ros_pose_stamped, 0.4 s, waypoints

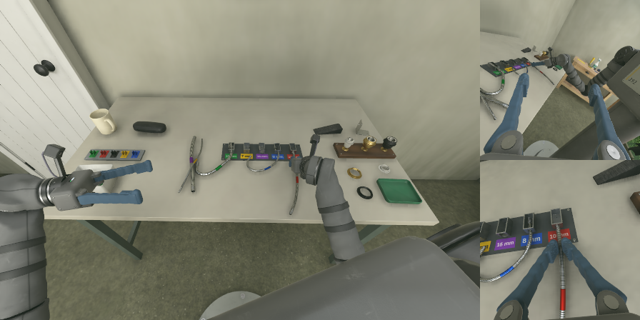R 514 -410 22, 70 -25 -67, -34 -94 0, 7. L 429 111 238, -10 -99 -7, -93 7 37, 124. Camera 94 -25 624, 62 -21 -75, -32 -95 0
right_pose: {position: {x: 0.5139, y: -0.4104, z: 0.0218}, orientation: {x: 0.900, y: -0.156, z: 0.402, w: 0.069}}
right_gripper: {position: 0.0074}
left_pose: {position: {x: 0.4286, y: 0.1106, z: 0.2380}, orientation: {x: 0.583, y: -0.441, z: 0.356, w: 0.582}}
left_gripper: {position: 0.1240}

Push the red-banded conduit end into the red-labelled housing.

right_pose: {position: {x: 0.5338, y: -0.4171, z: 0.0243}, orientation: {x: 0.900, y: -0.156, z: 0.402, w: 0.069}}
right_gripper: {position: 0.0003}
